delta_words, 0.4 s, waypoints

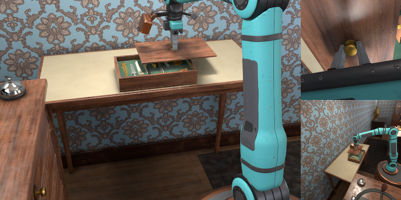R 93 582 1374, 1 100 0, 18 0 -98, 27. Camera 688, -1 53 85, 100 2 0

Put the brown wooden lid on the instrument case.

R left 74 down 1 near 73 tipaway 0 close 10
